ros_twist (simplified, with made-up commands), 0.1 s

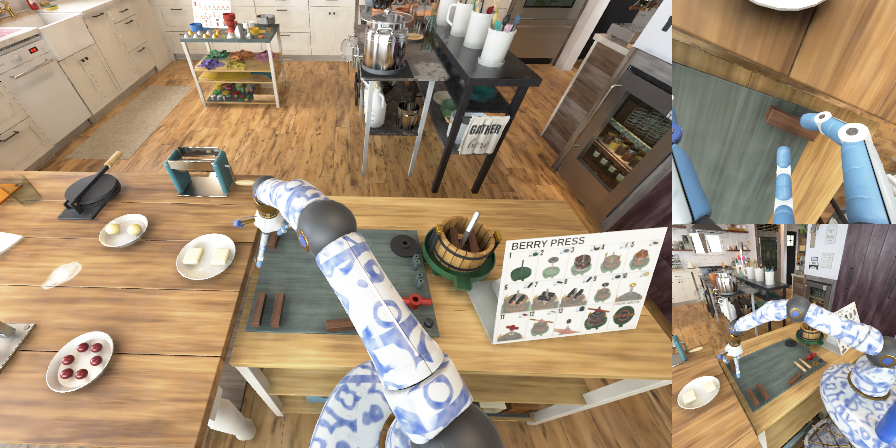R 630 383 75, 22 17 -96, 97 -14 20, 102, tips 0 -117 122, 26 15 146, -26 15 147. Base. Camera 19 153 795, 68 1 -74, 2 -100 0

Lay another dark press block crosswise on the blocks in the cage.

twist: {linear: {x: 0.000, y: 0.001, z: -0.032}, angular: {x: 0.00, y: 0.00, z: 0.00}}
gripper: {position: 0.102}
thumb: {thumb_x: 0.000, thumb_y: 0.000, thumb_z: 0.000}
index: {index_x: 0.000, index_y: 0.000, index_z: 0.000}
middle: {middle_x: 0.000, middle_y: 0.000, middle_z: 0.000}
cmd_vel: {linear: {x: 0.000, y: 0.000}, angular: {z: 0.00}}
